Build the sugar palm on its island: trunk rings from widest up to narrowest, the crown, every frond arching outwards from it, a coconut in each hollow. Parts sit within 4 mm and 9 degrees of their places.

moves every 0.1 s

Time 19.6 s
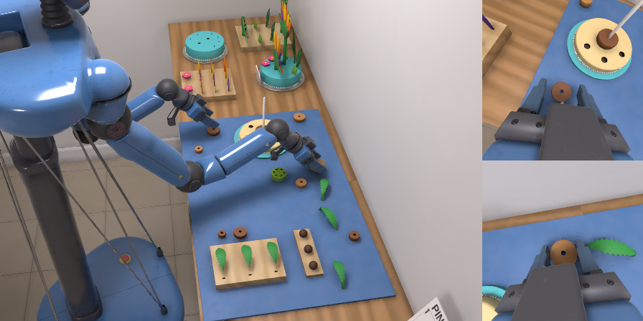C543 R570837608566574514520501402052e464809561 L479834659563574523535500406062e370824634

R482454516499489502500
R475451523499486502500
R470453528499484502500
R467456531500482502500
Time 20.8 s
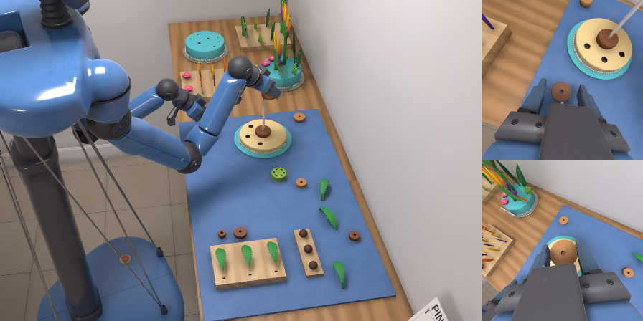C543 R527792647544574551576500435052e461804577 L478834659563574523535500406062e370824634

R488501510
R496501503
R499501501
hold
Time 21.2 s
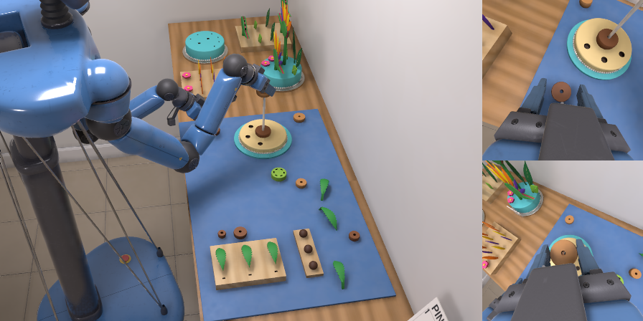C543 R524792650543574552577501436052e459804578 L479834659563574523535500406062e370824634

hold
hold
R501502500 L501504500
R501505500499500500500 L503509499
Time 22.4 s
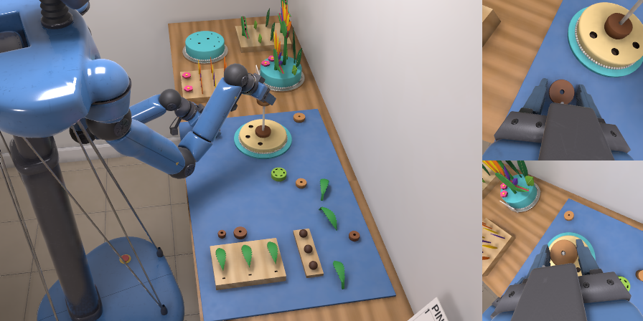C543 R525802650543574552577500436052e456808575 L480844659563574522534500406058e368824633

R499526500
R499530500 L499500500500500500496
R500532500
R500533500 L500499500500500500496
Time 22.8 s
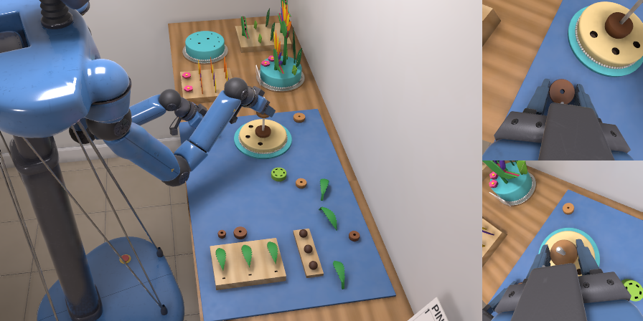C543 R525816650543574552577500436052e452812570 L480845659563575522534500406049e367824633

R499531500
R500528500 L500500500500500499496
R500524500
R500518500
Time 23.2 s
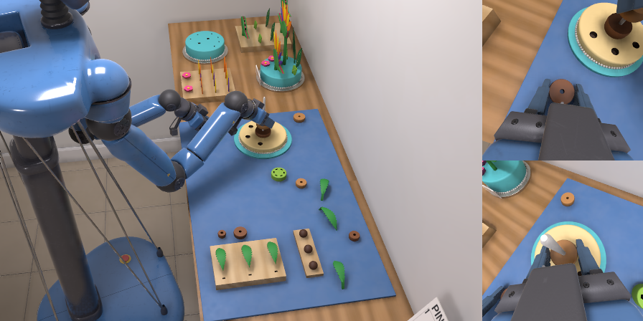C543 R525828650543574552577500436052e448814567 L480845659563574522534500406048e367824633

R499514500
R500510500
R500506500
R500504500500500500510
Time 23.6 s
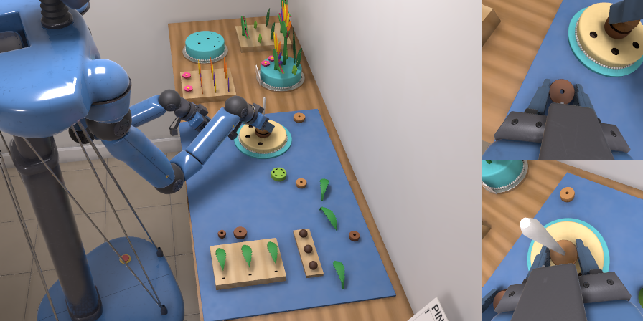C543 R525832650543574552577500436052e447815565 L480845659563574522534500406048e367824633

R499502500500500500509
hold
hold
R500500500
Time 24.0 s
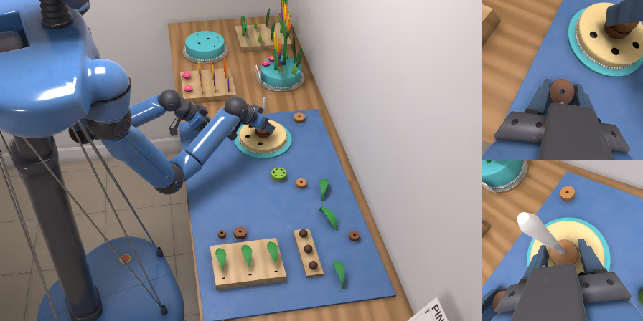C543 R525833650543574552577500436061e447815565 L480845659563574522534500406048e367824633

hold
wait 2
R498495497 L500493500
R495490493 L500486500
R494490487500503502500 L503476499
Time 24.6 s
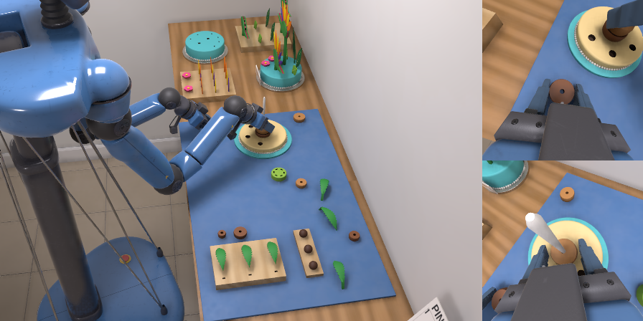C543 R524831649543574552577500436061e447816565 L480842659563574522534500406048e368824634

R493493480499506504496 L506467498500501501500
R492496467497512507500 L513458496500503501500
R491499453496518509500 L520453495500504500500
R490502444496523510496 L526452494500504500500
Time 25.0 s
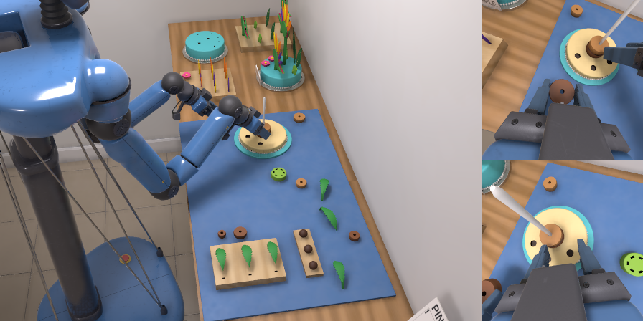C543 R520829635544580541564504423057e444818560 L485824657564574520530500405048e381824636

R490504440495526510496 L529453493500504500500
R490504439495527508500 L533455492500505500500
R490504439495528506500 L535458491500505500500
R490505438495528505500 L538461491500505500500
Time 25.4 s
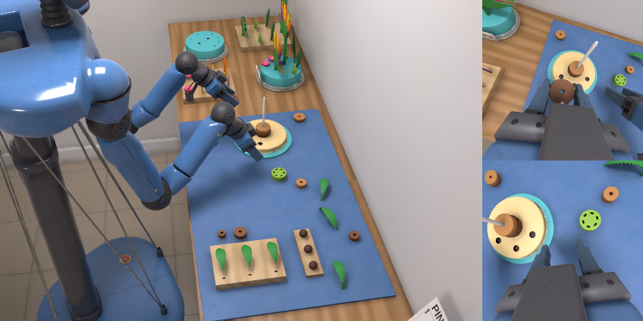C543 R516830608546587518528505404053e438821553 L499805654565575516524500403048e406819638

R491504438495529504500 L541465490500504499500
R491504438495529501500 L543472490500504499500
R490504438495529499500 L542480490500503499500
R490504438495529498500 L534491492
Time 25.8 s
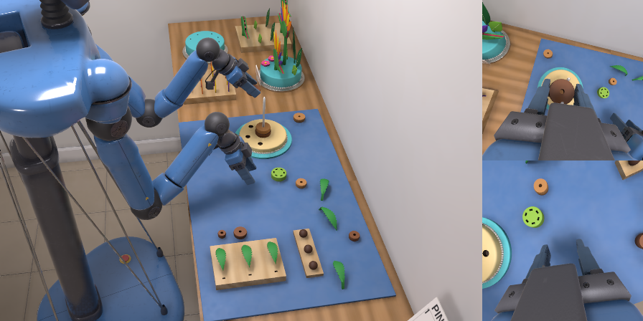C543 R512832582546589492486499401053e431823545 L518792650566574512518500402048e426809639

R490503438495529496500 L523499495
R490503438495528493500 L512502498
R490503438494527492500 L504501499500501500500
R490502440494526491500
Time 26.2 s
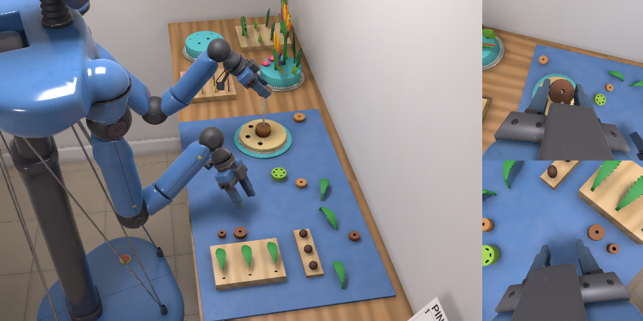C543 R508833555545583467447496416053e422824538 L525792648566574511517500401048e430806638

R490501445495524490500
R493501457496518491500
R495501470497512493500
R497501484498507496500
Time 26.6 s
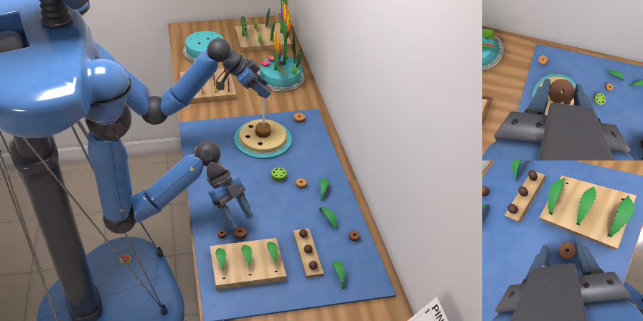C543 R504834536543576451425500434053e414824534 L525792648566574511517500401048e430806638

R500500494
R500500499499501500500
L500500500
hold
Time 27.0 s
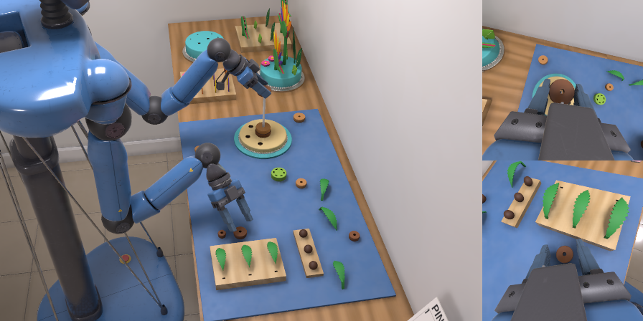C543 R504834534543574449423500436053e413824533 L525793648566574511517500401048e430806638

hold
L500503500
L501506501
L501507501
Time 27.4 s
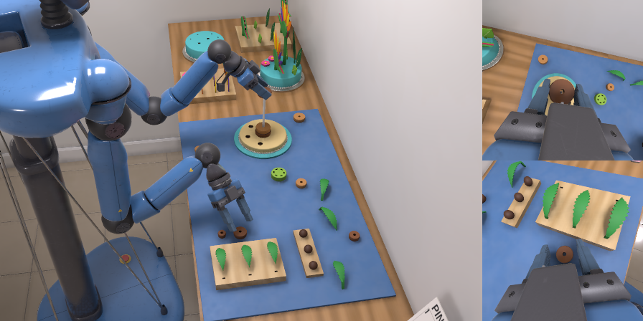C543 R504834534543574449423500436053e413824533 L525794648566574511517500401048e429806638

L500508500
L500508500
L500507500
L500508500
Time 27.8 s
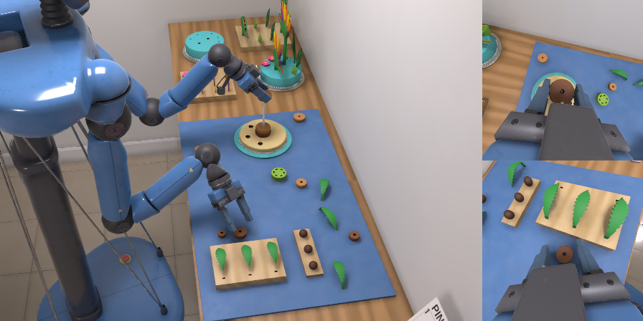C543 R504834534543574449423500436053e413824533 L525797649566574511517500401048e427808638

L499510500
L499514500
L500518500
L500523500
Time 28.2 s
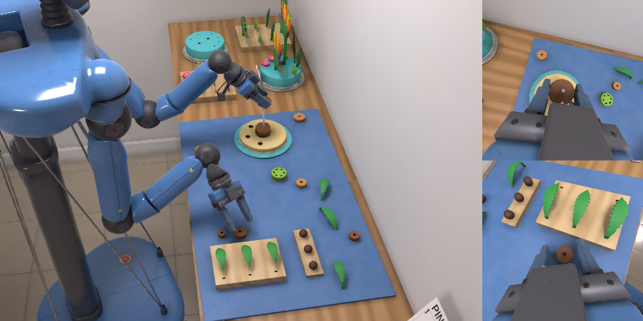C543 R504834534543574449423500436053e413824533 L525805649566574511517500401048e424810638

L500527500
L500529500
L500529500
L499527500
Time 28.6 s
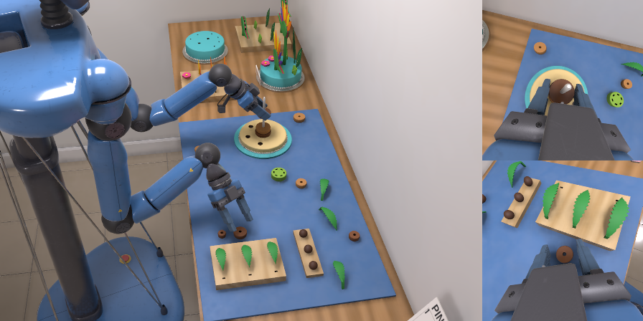C543 R504834534543574449423500436053e413824533 L525818649566574511517500401048e418814638

L499525500
L500521500
L500517500
L499512500
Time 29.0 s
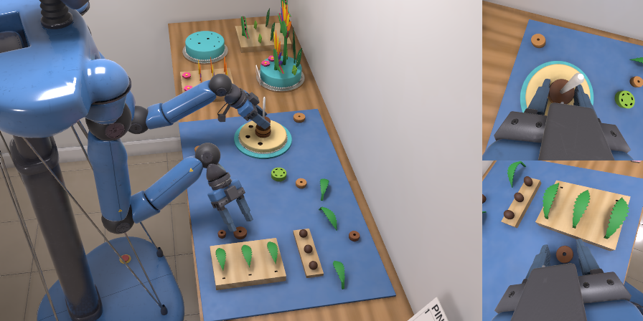C543 R504834534543574449423500436053e413824533 L525827649566574511517500401048e414816637

L500509500
L500505500
L500503500500500500510
L500501500500500500509
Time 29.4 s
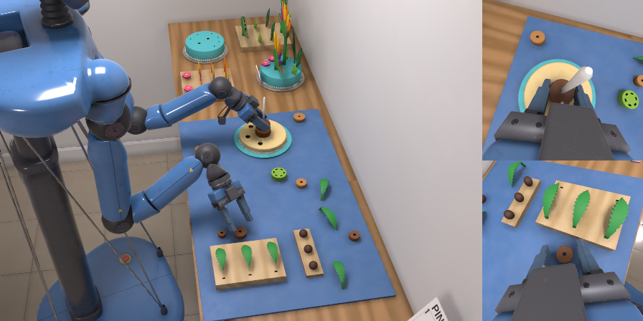C543 R504834534543574449423500436053e413824533 L525829649566574511517500401048e413816637

hold
hold
hold
hold
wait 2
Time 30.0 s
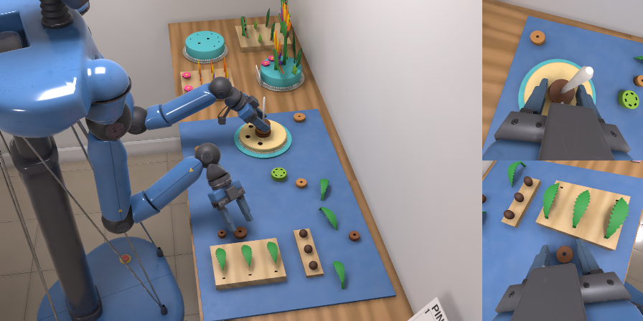C543 R504834534543574449423500436053e413824533 L525829649566574511517500401057e413816637

L496495499
L492491499
L488490502500502502500
L484491507501505504500
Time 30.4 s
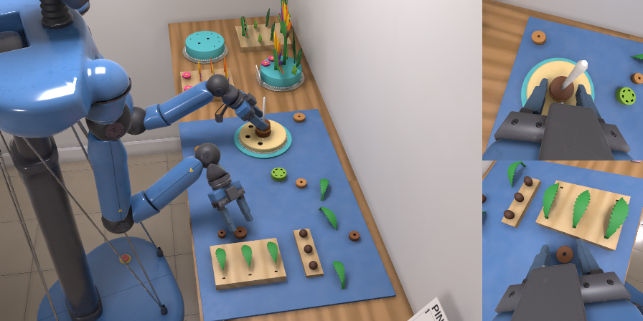C543 R504834534543574449423500436053e413824533 L522826649565575510516500401057e412817637

L482492517502510506500
L484494527503513507500
L499497534502511506500
L518502536501508503500
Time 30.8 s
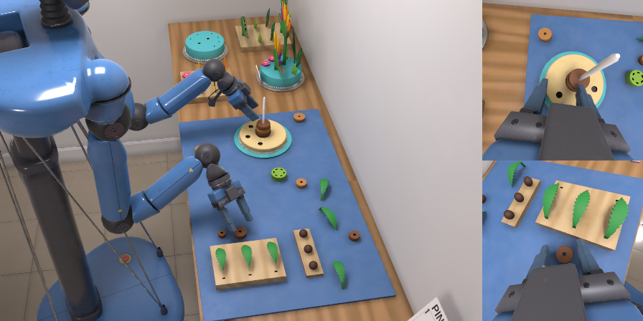C543 R504834534543574449423500436053e413824533 L516823657560580504501504400057e414815643

L536506532501504500500
L547509526500501498500
L552511520499499496500
L553512516498498495500
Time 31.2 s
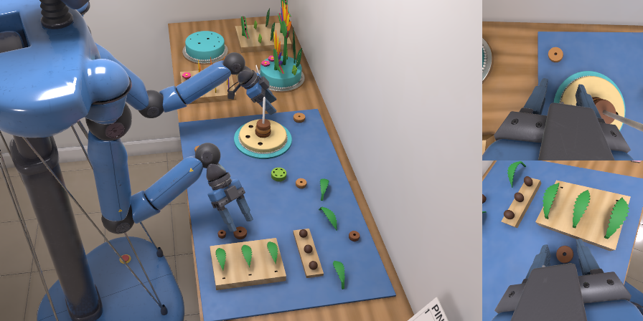C543 R504834534543574449423500436053e413824533 L536827671561579500496503400057e427807650

L552513514498498495500
L548512511498497495500
L538510508498497496500
L526506505
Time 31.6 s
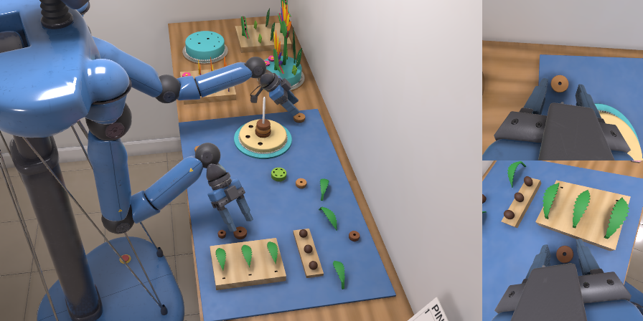C543 R504834534543574449423500436053e413824533 L554832676566576500499501400057e441794654

L514503502500499498500
hold
L500500499
hold
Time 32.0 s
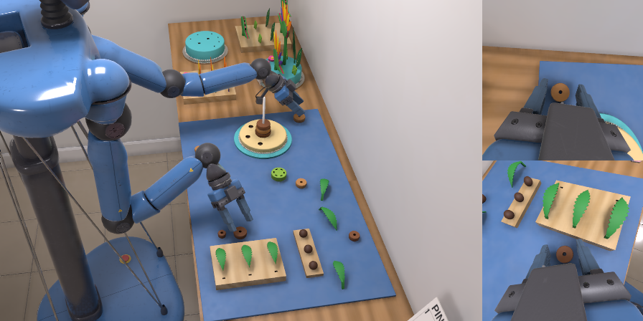C543 R504834534543574449423500436053e413824533 L560834677567574500500500400057e443790655

hold
L501505499
L502509499
L502512500
